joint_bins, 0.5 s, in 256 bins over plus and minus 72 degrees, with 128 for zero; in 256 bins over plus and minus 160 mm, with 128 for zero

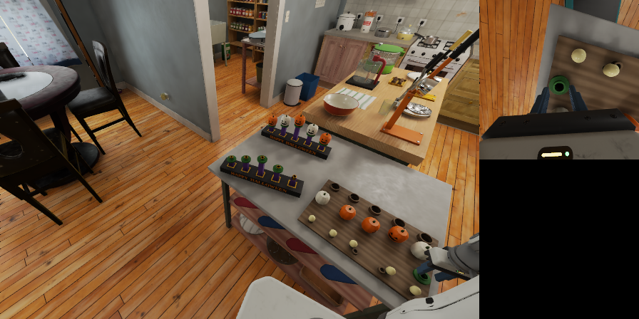R joints 37 35 117 0 28 -41, 432 -284 52, 0 0 -100, -7 100 0, 39. Torso joints 551. Base. Camera -4 188 745, 63 33 -71, 46 -89 0

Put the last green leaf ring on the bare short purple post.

128 132 128 128 124 128 90 128 128 128 128
